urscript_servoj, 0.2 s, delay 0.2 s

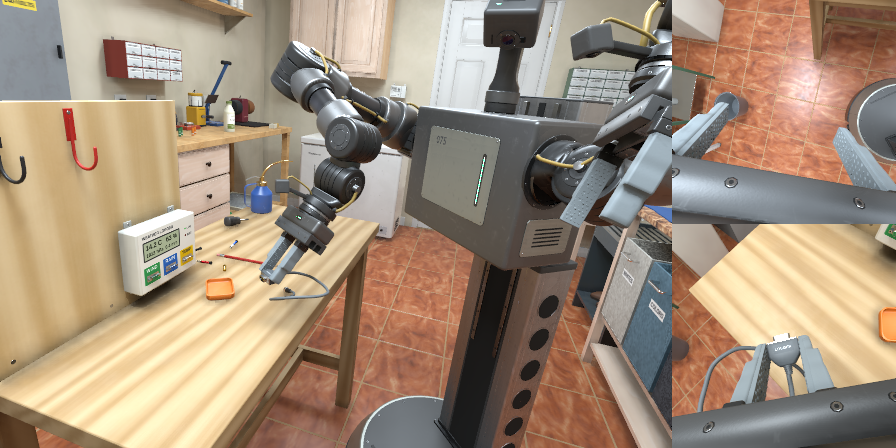R joints 112 -5 -112 114 -69 -28 15, 523 31 920, 63 16 -76, 25 -97 0, 31. L joints 28 128 15 141 -67 36 -70, 308 423 1150, 43 1 -90, -61 -73 -30, 110. Torso joints 647. Base. Camera 673 662 1242, -37 -87 -33, -93 36 8
servoj([1.9628, -0.0873, -1.9557, 1.9983, -1.2124, -0.4929, 0.2654]) # right
rq_move(183) # right
servoj([0.4966, 2.2414, 0.2603, 2.4659, -1.1738, 0.6220, -1.2237]) # left
rq_move(0) # left
set_torso([0.647])
set_base([0.000, 0.000, 0.0000])

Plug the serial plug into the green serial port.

servoj([1.9742, -0.1301, -2.0747, 1.7929, -1.2261, -0.3718, 0.4105]) # right
rq_move(255) # right
servoj([0.4944, 2.2430, 0.2618, 2.4633, -1.1729, 0.6230, -1.2244]) # left
set_base([0.000, 0.000, -0.0001])
